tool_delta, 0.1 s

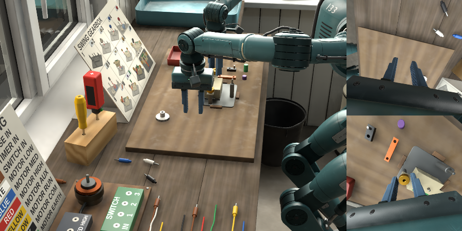R 122 891 1697, 0 100 0, 52 0 -85, 31. L 37 830 1346, 1 100 -1, -98 1 18, 32. Base. Camera 973, -1 54 84, 100 2 0

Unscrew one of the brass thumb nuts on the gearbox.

R500500500500500504506 L500500500 B500500500
